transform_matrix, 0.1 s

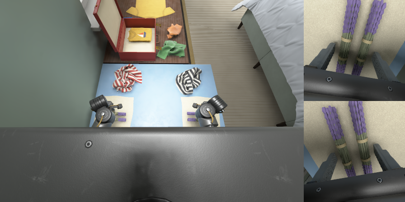R 350 -327 829, 0 0 -100, 100 -4 0, 78. L 353 264 830, 1 0 -100, -100 5 0, 78. Base. Head 0 66. Camera 109 0 1618, 41 0 -91, 0 -100 0
right matrix: 0.040 0.999 0.004 0.350 0.999 -0.040 0.000 -0.327 0.000 0.004 -1.000 0.829; gripper: 0.078
left matrix: -0.046 -0.999 0.005 0.353 -0.999 0.046 0.004 0.264 -0.004 -0.005 -1.000 0.830; gripper: 0.078
base: 0.000 0.000 0.000
head: -0.002 1.153

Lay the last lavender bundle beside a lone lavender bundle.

right matrix: 0.040 0.999 0.004 0.350 0.999 -0.040 0.000 -0.327 0.000 0.004 -1.000 0.818
left matrix: -0.046 -0.999 0.005 0.353 -0.999 0.046 0.003 0.264 -0.004 -0.005 -1.000 0.819
